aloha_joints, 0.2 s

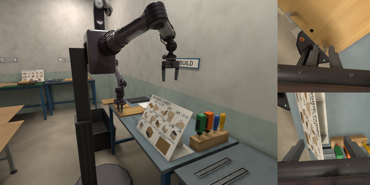R joints 130 57 -127 112 -80 18 50, 445 -291 412, 0 0 -100, 100 0 0, 90. L joints 56 47 -119 110 -41 -38 6, 233 182 49, -1 0 -100, 70 -71 0, 22. Torso joints 926. Base. Camera -139 -1062 556, 40 88 -24, 91 -42 0
[0.971, 0.822, -2.085, 1.922, -0.720, -0.671, 0.110, 0.20, 2.273, 0.990, -2.218, 1.951, -1.401, 0.318, 0.870, 0.82, 0.926, 0.000, 0.000, 0.000]

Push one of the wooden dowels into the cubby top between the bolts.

[1.010, 0.839, -2.090, 1.975, -0.763, -0.675, 0.152, 0.20, 2.273, 0.990, -2.218, 1.952, -1.401, 0.318, 0.870, 0.82, 0.926, 0.000, 0.000, 0.000]
